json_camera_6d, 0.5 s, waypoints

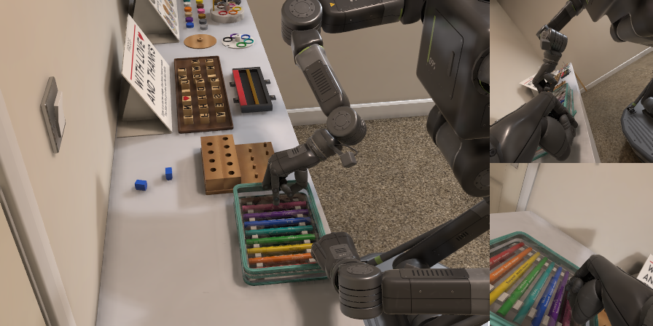R 72 82 1205, -22 85 48, -97 -13 -23, 0, tips 21 44 80, 17 49 125, 6 44 75, -10 40 67, -22 39 60. L 187 203 1089, 3 47 88, 18 87 -47, 0, tips 21 -44 80, 17 -48 125, 6 -44 74, -10 -40 66, -22 -39 60. Base. Camera 851, -1 -80 -61
{"right": {"position": [0.072, 0.082, 1.205], "rotation": [0.130, 0.516, -0.847, -0.966, -0.126, -0.226], "gripper": 0.000, "thumb": [0.021, 0.044, 0.080], "index": [0.017, 0.049, 0.125], "middle": [0.006, 0.044, 0.075], "ring": [-0.010, 0.040, 0.067], "little": [-0.022, 0.039, 0.060]}, "left": {"position": [0.187, 0.203, 1.089], "rotation": [0.984, -0.171, 0.058, 0.178, 0.865, -0.469], "gripper": 0.000, "thumb": [0.021, -0.044, 0.080], "index": [0.017, -0.048, 0.125], "middle": [0.006, -0.044, 0.074], "ring": [-0.010, -0.040, 0.066], "little": [-0.022, -0.039, 0.060]}, "base": [0.000, 0.000, 0.000]}

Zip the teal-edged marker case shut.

{"right": {"position": [0.073, 0.089, 1.213], "rotation": [0.128, 0.522, -0.843, -0.969, -0.114, -0.217], "gripper": 0.000, "thumb": [0.021, 0.045, 0.080], "index": [0.016, 0.054, 0.126], "middle": [0.006, 0.044, 0.074], "ring": [-0.010, 0.040, 0.067], "little": [-0.022, 0.039, 0.060]}, "left": {"position": [0.179, 0.156, 1.150], "rotation": [0.983, -0.173, 0.058, 0.178, 0.838, -0.516], "gripper": 0.000, "thumb": [0.021, -0.044, 0.080], "index": [0.016, -0.050, 0.125], "middle": [0.006, -0.044, 0.074], "ring": [-0.010, -0.040, 0.066], "little": [-0.022, -0.038, 0.060]}, "base": [0.000, 0.000, 0.000]}
